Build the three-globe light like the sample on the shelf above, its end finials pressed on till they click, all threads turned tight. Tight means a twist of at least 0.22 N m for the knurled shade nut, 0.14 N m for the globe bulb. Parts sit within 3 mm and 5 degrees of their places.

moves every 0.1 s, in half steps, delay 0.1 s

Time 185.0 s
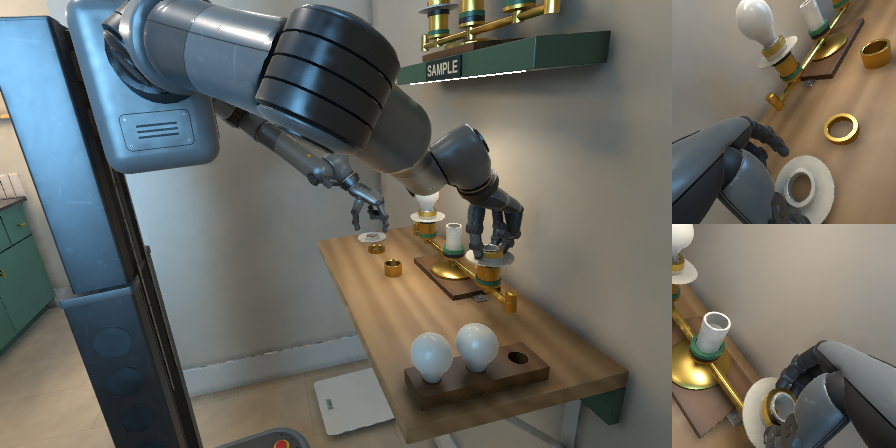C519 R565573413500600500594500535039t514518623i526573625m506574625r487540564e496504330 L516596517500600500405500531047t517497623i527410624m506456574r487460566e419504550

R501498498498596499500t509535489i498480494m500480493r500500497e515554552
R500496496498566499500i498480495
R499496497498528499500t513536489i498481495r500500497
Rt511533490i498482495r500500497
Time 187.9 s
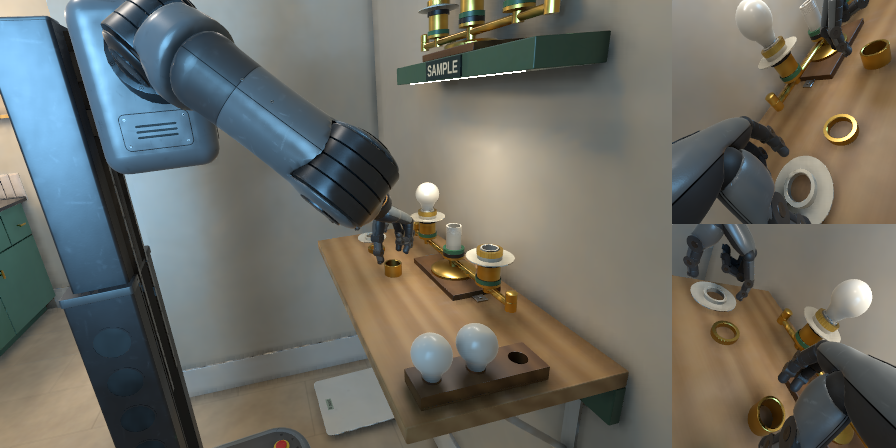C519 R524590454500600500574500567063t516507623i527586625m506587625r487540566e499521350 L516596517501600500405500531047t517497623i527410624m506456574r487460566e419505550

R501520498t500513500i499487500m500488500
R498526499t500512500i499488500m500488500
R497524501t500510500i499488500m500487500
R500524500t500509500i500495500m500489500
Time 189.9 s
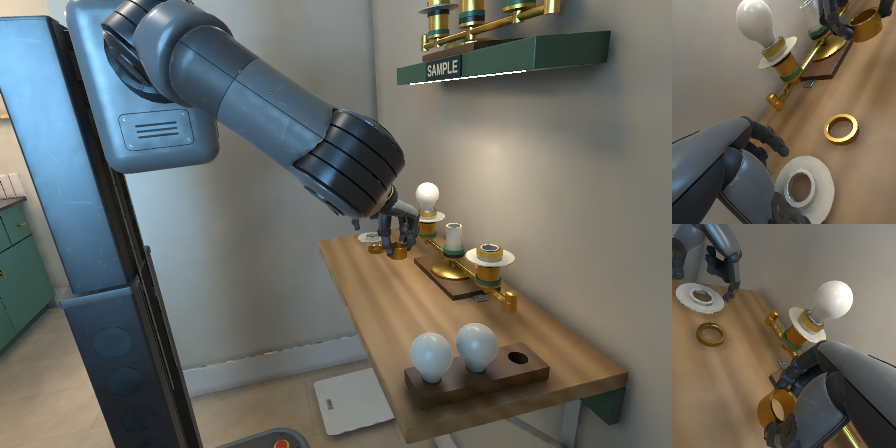C519 R529584451500600500576499565035t516520623i526572625m506572625r487541558e501517347 L516596517501600500405500531047t517497623i527410624m506456574r487460566e419504550

R552432478500504500500
R562438482
R567446485500502500500
R570462488497504501500e518462503
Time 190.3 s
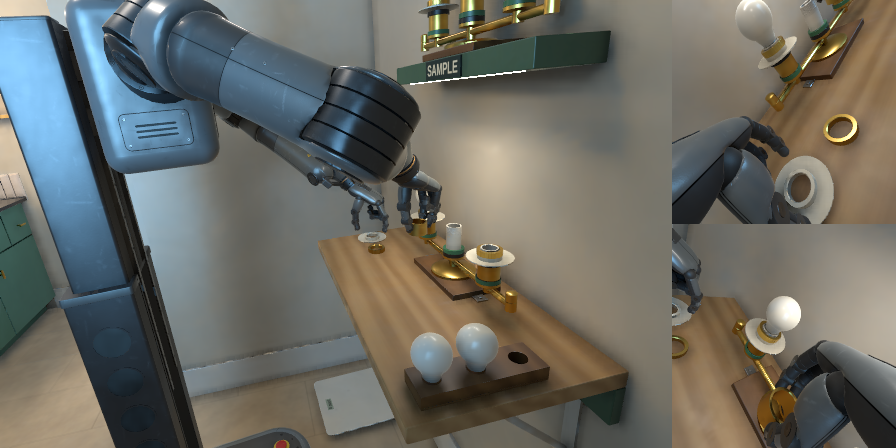C519 R540569447501600501578499563035t516520623i526572625m506572625r487542557e504507343 L516596517501600500405500531047t517497623i527410624m506456574r487460566e419504550

R570478494e519472512
R556492502500504500500e515488517
R542502504
R523504503501502498500
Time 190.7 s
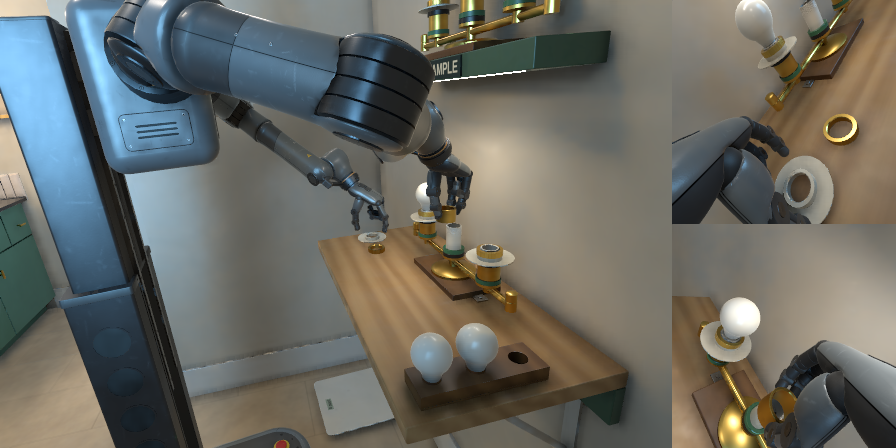C519 R556563445500600500580500560035t516520623i526572625m506572625r487542557e508501345 L516596517500600500405500531047t517497623i527410624m506456574r487460566e419505550

R506500500
hold
hold
R502508501
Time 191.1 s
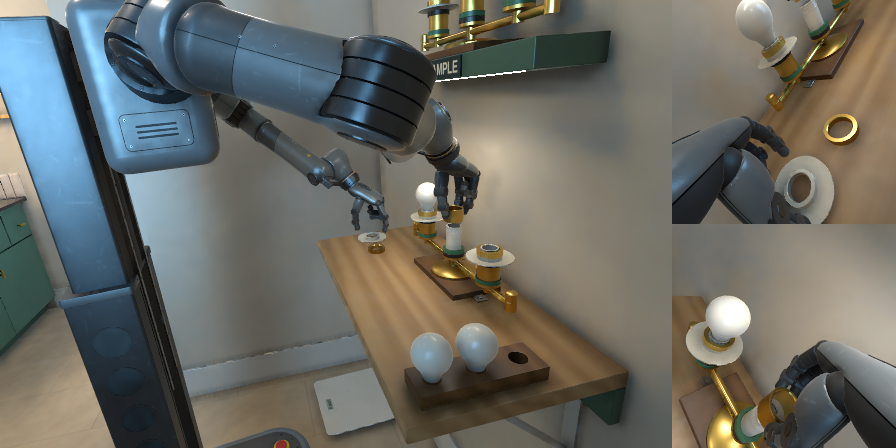C519 R557564445500600500580500560035t516520623i526572625m506572625r487542557e508502346 L516596517501600500405500531047t517497623i527410624m506456574r487460566e419504550

R504514502
R502518501
R500520500
R500528500
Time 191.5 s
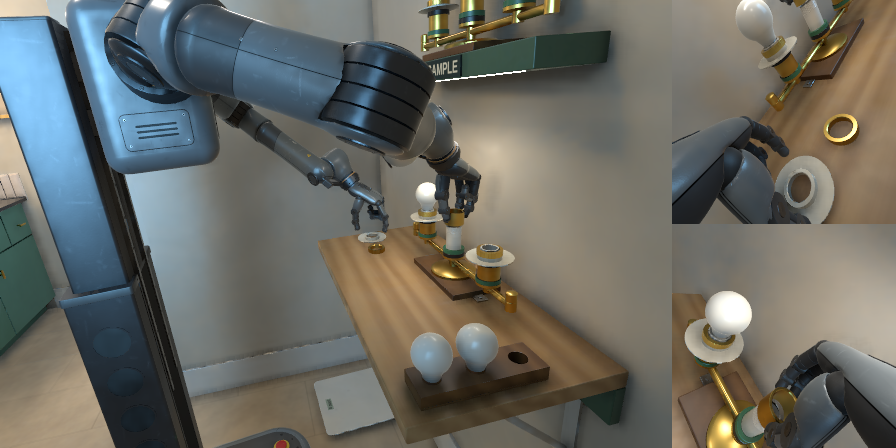C519 R558566446501600500580500560035t516520623i526572625m506572625r487542557e508503347 L516596517500600500405500531047t517497623i527410624m506456574r487460566e419504550

R500536500t502507499i500496499r500501500
R500546500
R500550500
R500536500
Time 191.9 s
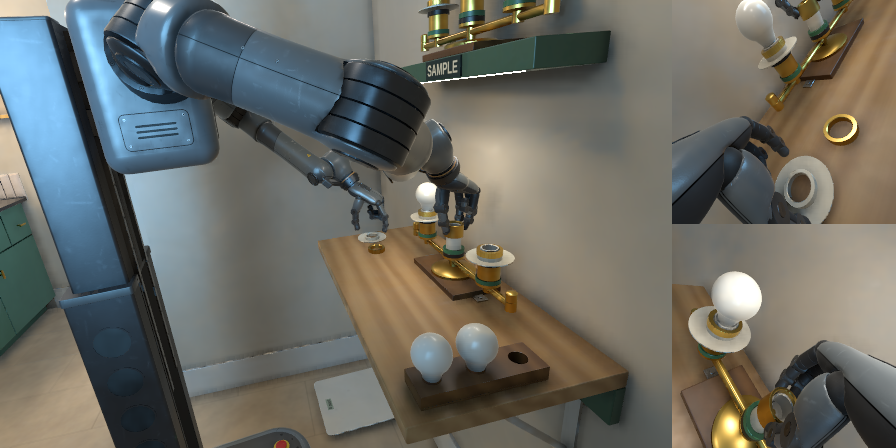C519 R558576446500600500580500560035t517520623i526572624m506571625r486543557e506509349 L516596517501600500405500531047t517497623i527410624m506456574r487460566e419505550

R497520501
hold
hold
R500500500
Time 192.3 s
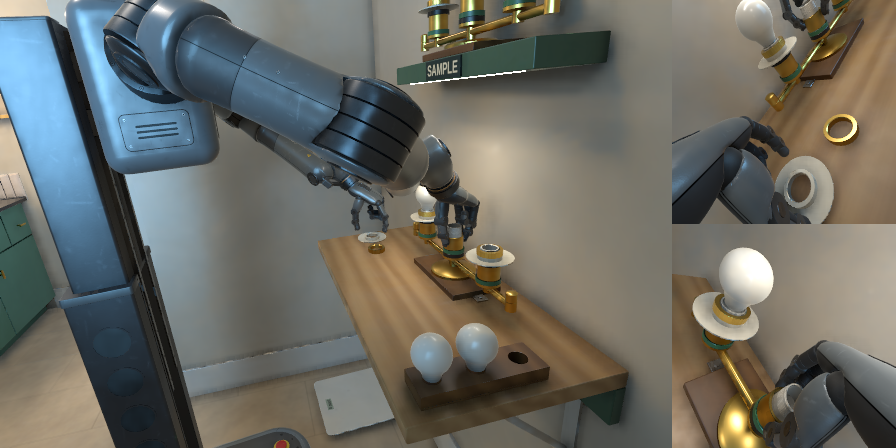C519 R558580446501600500580499560035t517520623i526571624m506571625r486543557e506510349 L516596517501600500405500531047t517497623i527410624m506456574r487460566e419505550

hold
Rt500505500i500497500m500498500
R500490500t500502500i500499500m500499500
R500476500t500499500i500501500m500501500
R500454500t500499500i500501500m500501500e510470491
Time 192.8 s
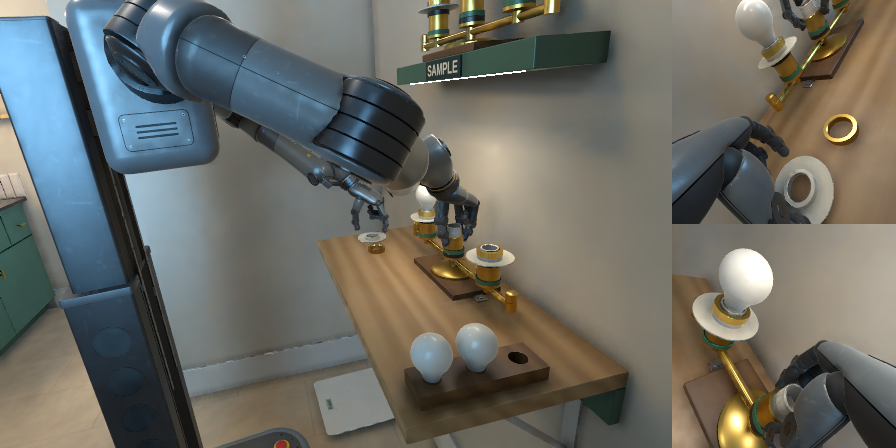C519 R558579446501600500580500560036t517519623i526572625m506571625r486543557e506510349 L516596517501600500405500531047t517497623i527410624m506456574r487460566e419505550

R500434500t500498500i500502500m500502500
R500414500t500498500i500503500m500503500
R497402503499502502500t500492500i501509500m500510500r500499505
R474410526500512500500t500487500i501514500m500515500
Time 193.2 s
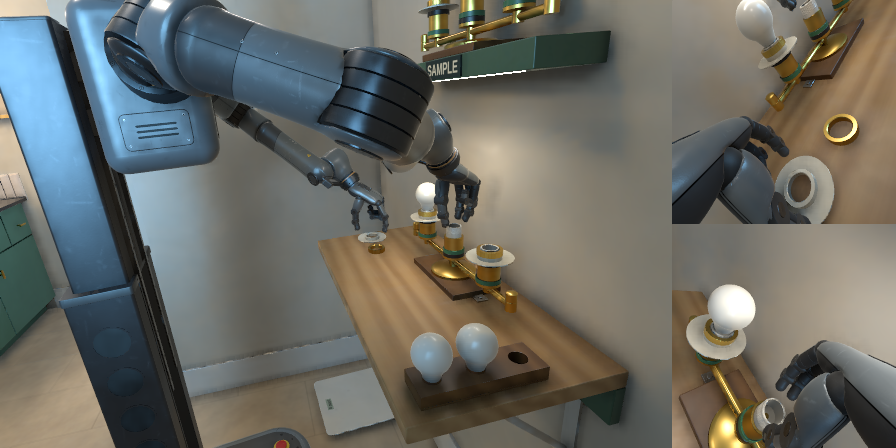C519 R558562446501600500580499560041t517517623i526575625m506574625r486543557e508500346 L516596517501600500405500531047t517497623i527410624m506456574r487460566e419504550

R448426552500522500500t500483500i502517500m500518499r500499505
R435436562500528500500i501513500m500513499r500499505e523498555
R433436557498530499500r500499505
R433430537497532501500m500503500r500499504
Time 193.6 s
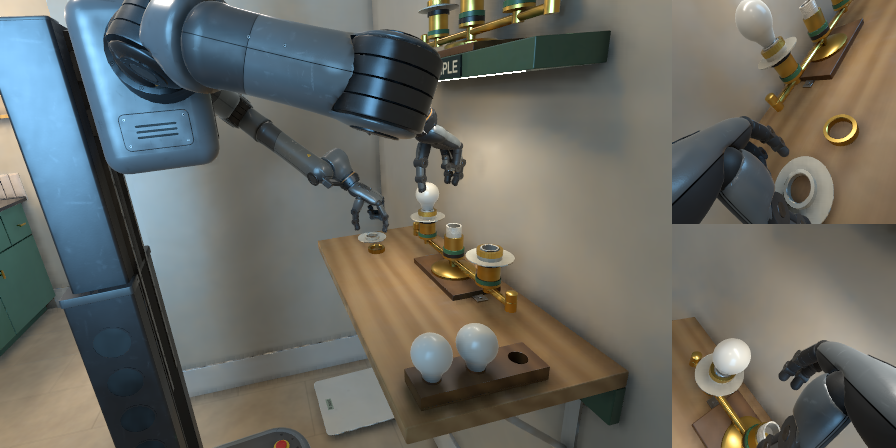C519 R549548455501600501588499548074t517502624i528591625m506592624r487541563e512499352 L516596517500600500405500531047t517497623i527410624m506456574r487460566e419504550

R438430509499532502500i500501500
R464450457500530500500
R491474412500530500500e487486443
R509498391499530502500e476488423
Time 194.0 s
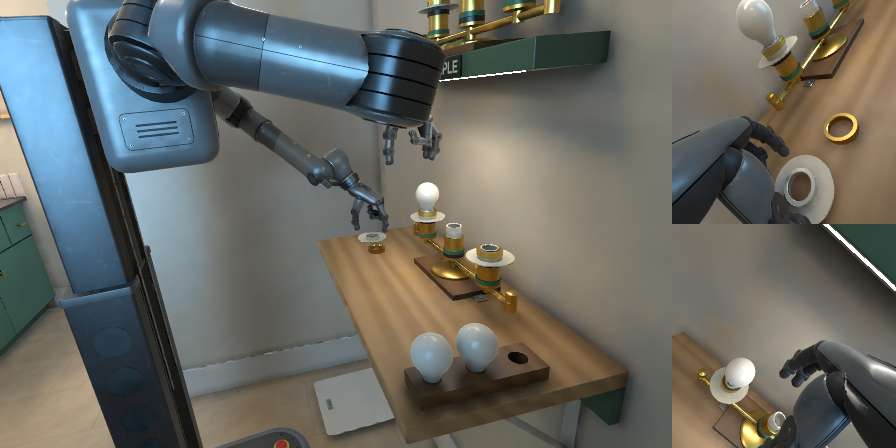C519 R536534454501600501597499523079t517499623i528594625m506595624r487540567e513497354 L516597517501600500405501531047t517497623i527410624m506456574r487460566e419504550

R520514389499530502500e467490417
R523524393499530502500e461490421
R523528397497532501500e460488425
R523532399498532499500e457486432
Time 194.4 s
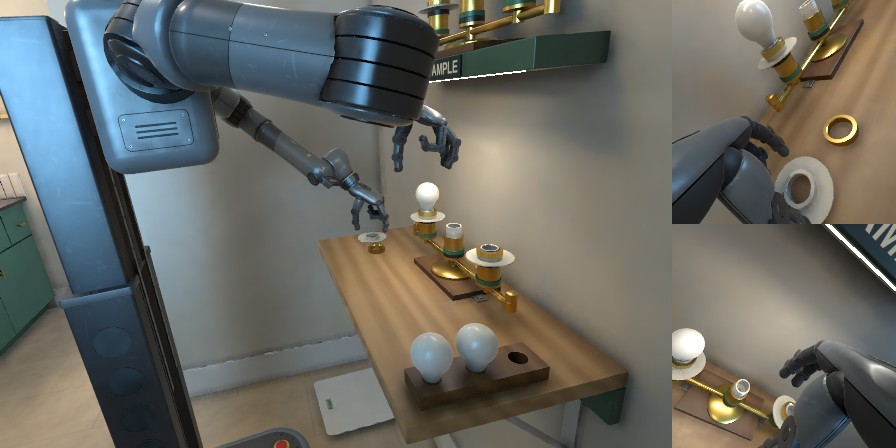C519 R539536432500600501600500502079t517499623i528594625m506595624r487540567e507496341 L516596517501600500405500531047t517497623i527410624m506456574r487460566e419504550

R523536399498530499500e455482436
R523540399500530500500
R522542401499532502500
R517544403499532502500
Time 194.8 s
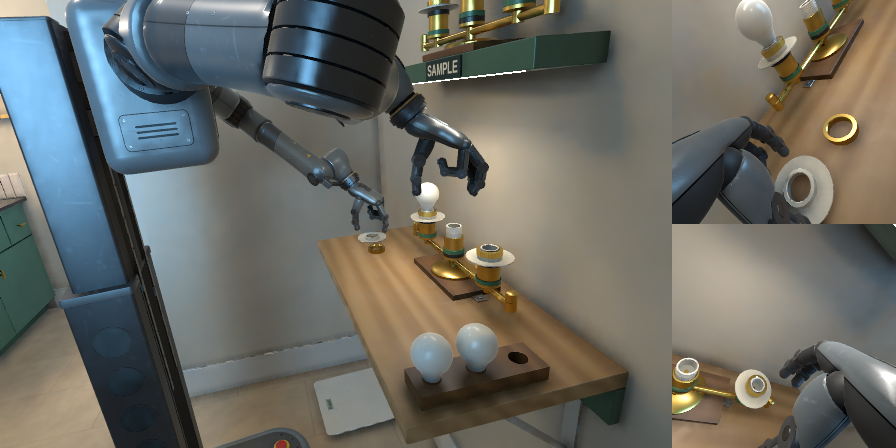C519 R544544410501600501598499479079t517499623i528594625m506595624r487540567e497492326 L516596517501600500405500531047t517497623i527410624m506456574r487460566e419505550

R510546402498530499500
R501550403498530499500
R494552404500532500500e461472469
R485556407500532500500e467470475
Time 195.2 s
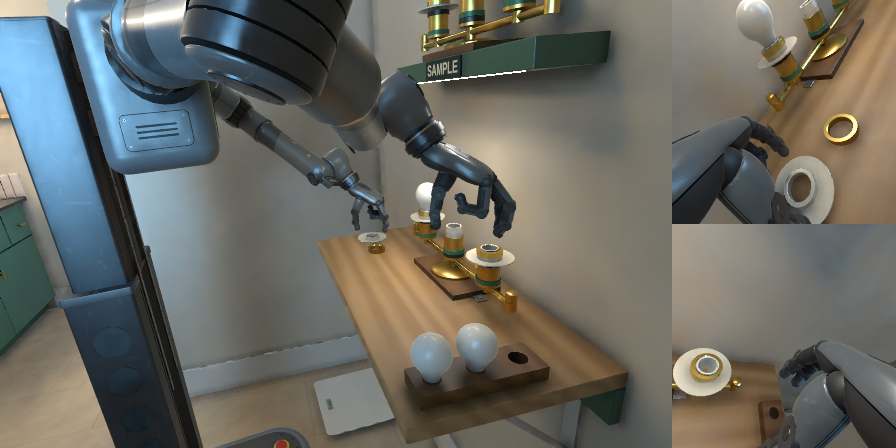C519 R546554389500600500590500456079t517499623i528594625m506595624r487540567e487487317 L516596517501600500405500531047t517497623i527410624m506456574r487460566e419505550

R478558413498530499500e471482481
R466562421498530499500
R456564428500532500500
R446558443500532500500 L500500500
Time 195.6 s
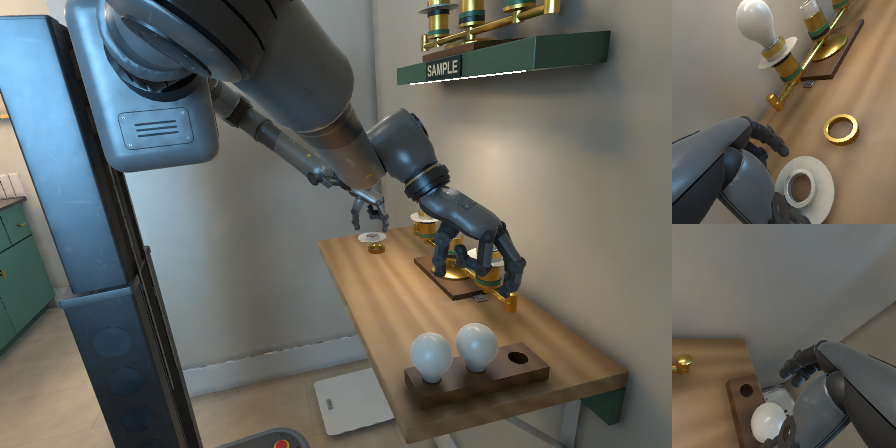C519 R541567369501600500577500436079t517499623i528594625m506595624r487540567e480483313 L516596517501600500405500531047t517497623i527410624m506456574r487460566e419504550

R440546458500530500500
R442532474499530502500
R454516485497528501500
R474506494498516499500
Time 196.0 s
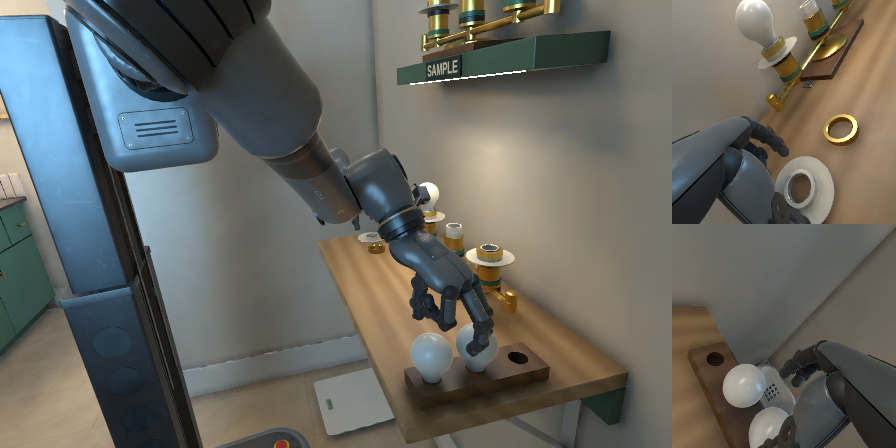C519 R528577359500600501559500420079t517499623i528594625m506595624r487540567e476484311 L516596517501600500405500531047t517497623i527410624m506456574r487460566e420504550

R492502499500506500500
hold
hold
R498512504t500507500i500495500m500494500 L501516498t500497495i500505493
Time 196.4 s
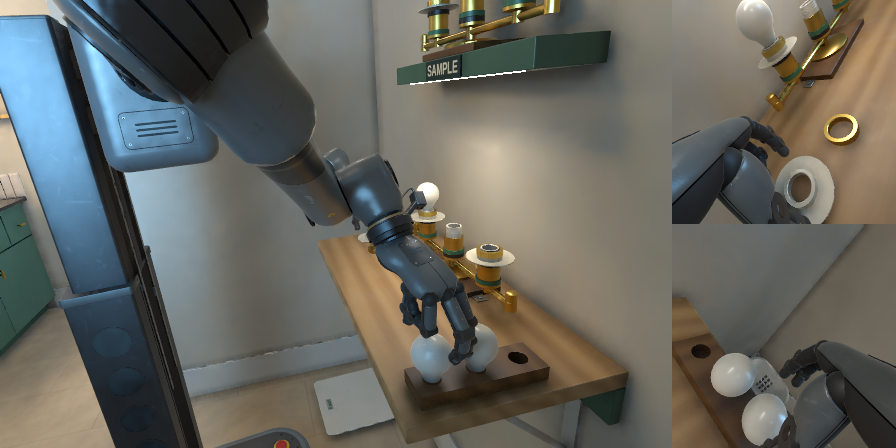C519 R525578358501600500553500415079t517499623i528594625m506595624r487540567e475485311 L516596517501600500405500531047t517497623i527410624m506456574r487460566e420504550

R498524506t500512500i499489500m500489500 L502530496t500495493
R498528504t500513500i499488500m500488500 L501532498t500496493i500504493
R501528503t500512500i499489500m500488500 L501526498t500496493i500504493
R499526502t499500500i500498500m500496500 L500520500t500496493i500505493
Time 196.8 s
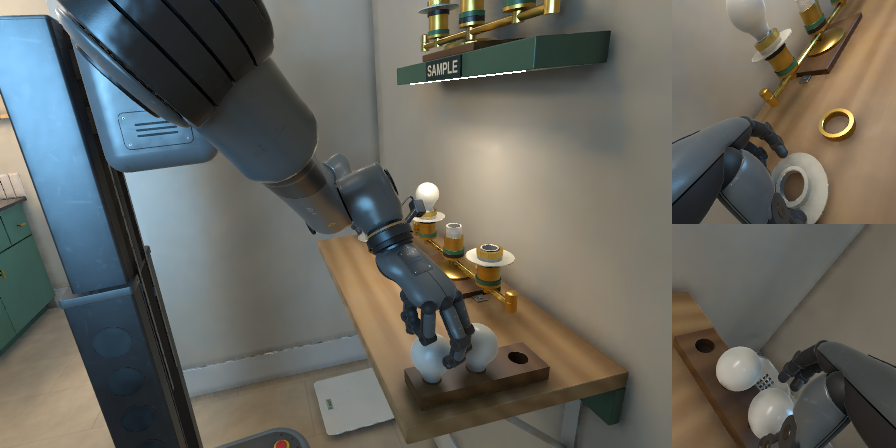C519 R525583359501600500553500415060t517509623i527585625m506585624r487540567e476490311 L516601516500600500405500531040t517492617i527416618m506456574r487460566e420508548

R500522500t500504500i500499500m500498500r500500499 L500514500t500495493i500505493
R498514499t500508500i500497500m500498500r500500497 L499510502t500495495i500505496
Rt501513499i500495499m500496499 L500506500t500495497i500505498
Rm500495499r500500497 L500506500t500495499i500504500
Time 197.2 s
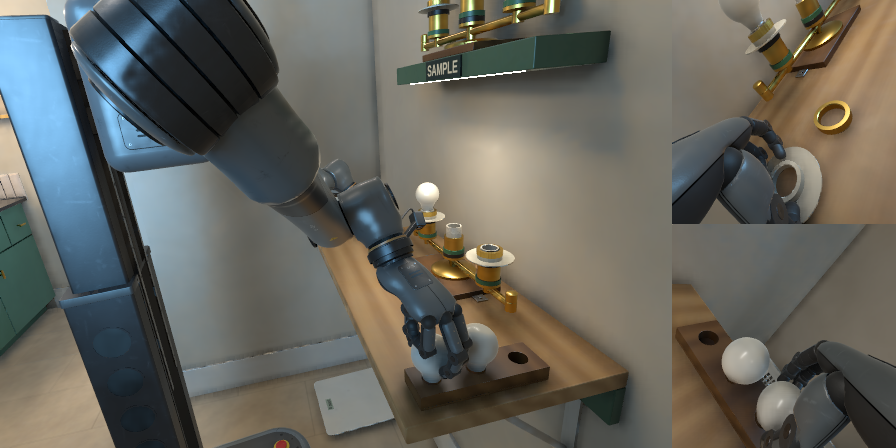C519 R525587359501600500553500415052t517512624i527581625m506581625r487540566e476493312 L516605516500600500405500531031t517486609i527422609m506456574r487460566e421510547

Ri500494499m500494499r500500497 L500506500t500495499i500505500
Rr500500497 Lt500495500i500505500
Rr500500497 L500506500t500499500i500501500
Rr500500497 Lt501498500i500503499m500500499r500500499
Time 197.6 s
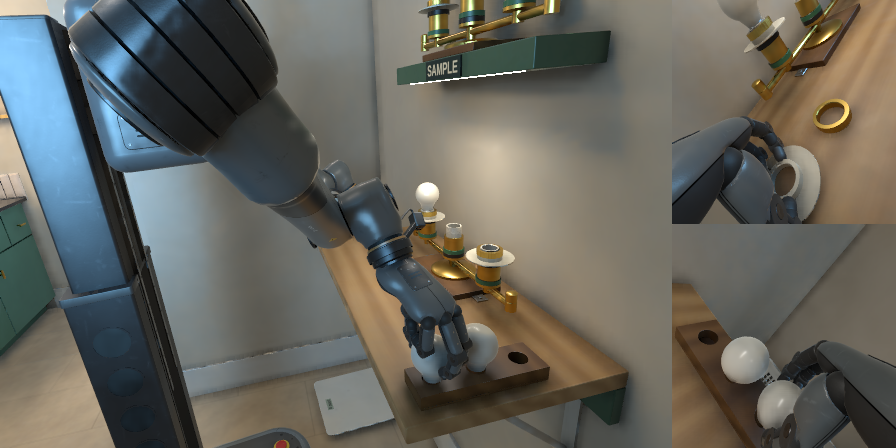C519 R525587359501600500553500415051t517513624i527581624m506581624r487540561e476493312 L516605516501600500405500531025t517482607i526427609m506456574r487460566e421511547

Lt501495499i500505498m500500497r500500497
R502498501r500501498 L499500502i500506498
R502492501 L498494499t500494499i499507498m500500497r500500497
R500482500 L500478496m500500497r500500497
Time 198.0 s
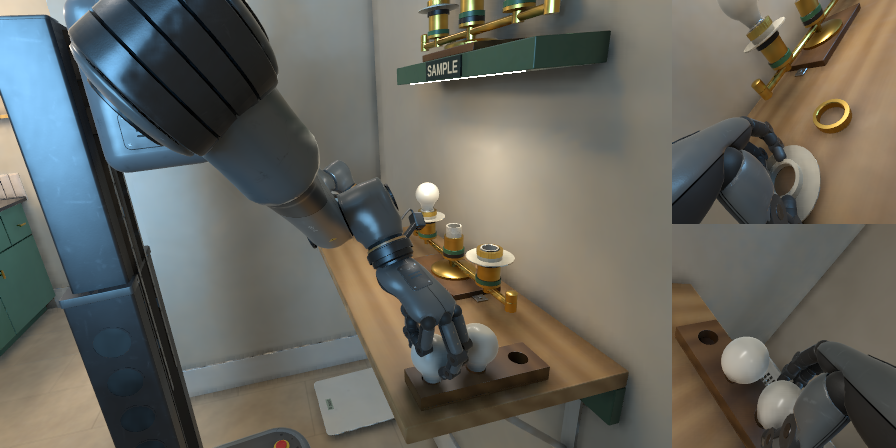C519 R525587359501600500553500415051t517513624i527581624m506581624r487541559e476493312 L516605516500600500405500531024t517481607i526427609m506456572r487460564e421510547

R500474500r500501499e504472495 L499462491501500503500t501494499m500500497r500500497
R500464500 L502448475
R504460495500498500500 L504440458m500500497r500500497
R522470468500488500500 L507436442501500503500
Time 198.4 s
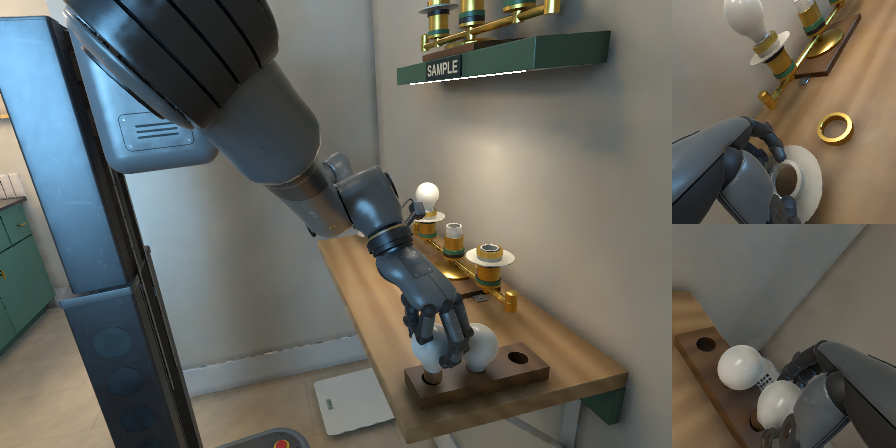C519 R525580359501600500553500415051t517513624i527581624m506581624r487542557e476486311 L517596512499600501405499531023t517481608i526428609m506456569r487460561e420506549

R542482440500476500500 L510438428e519490501
R548472420500472500500 L512444418m500500497r500499498e528500496
R543458414500472500500 L514452415501500503500
R535442417500470500500 L518456414
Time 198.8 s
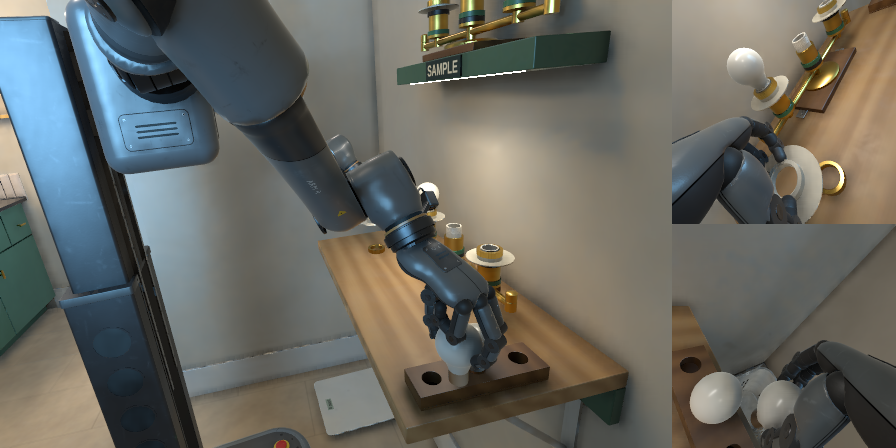C519 R532575348501600500565500424051t517513624i527581624m506581624r487542557e472473310 L518585499498600501405498531023t517481608i526428609m506456566r487460558e423506549

R527428425500470500500 L521458413499500502500m500499499r500499499
R521416433500472500500 L524462412499500502500
R519410445502472501500 L529466415
R520404463503472499500 L534470414501500503500e571516460
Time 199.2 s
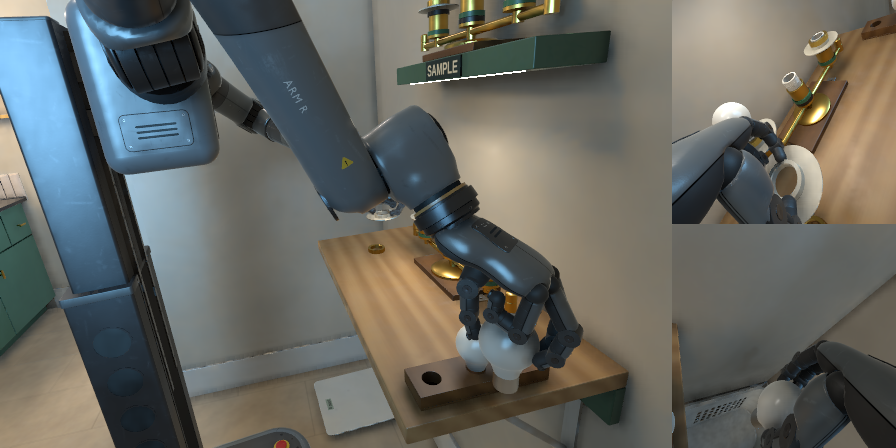C519 R538560331500600499580500441051t517513624i527581624m506581624r487542557e465447315 L523575479496600501405496530024t517481608i526428609m506455564r487458557e434510544

R521400485501472498500 L540472415e575510455
R526410520500472500500 L547474418e574510448
R532426552500470500500e488460538 L555480425502502501500e574506442
R535452577500470500500e500490511 L566486434e574500438
